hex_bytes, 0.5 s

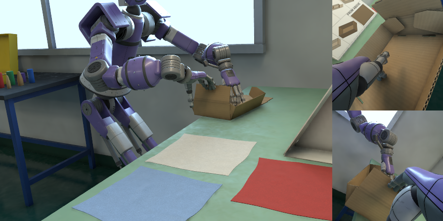R 106 327 1370, 26 92 29, 62 -39 68, 96, tips 15 -13 123, 22 105 124, 4 106 125, -13 107 122. L 249 407 1565, -1 100 7, -29 -7 96, 0, tips 55 -104 74, 19 -105 124, 4 -107 125, -15 -130 113. Base. Camera 1228, -2 27 96, 100 8 0

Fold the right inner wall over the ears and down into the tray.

7D585282A8008008000008008008007F580D7F48008008008008008008077FA80C800800800FFF8008008008008008008067F680A800800800800800800
